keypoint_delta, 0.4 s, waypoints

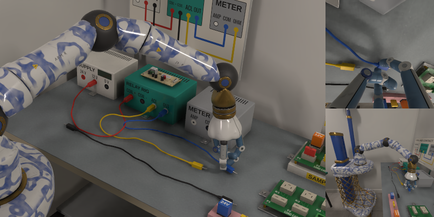R 218 841 1092, 13 98 -12, 75 -18 -64, 18, tips 0 27 106, 11 1 142, -12 1 142. Base. Camera 863, 3 53 85, 100 -6 0

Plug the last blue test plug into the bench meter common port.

R485457501519496492505500523t500500500i482499490m518497490 B500500500
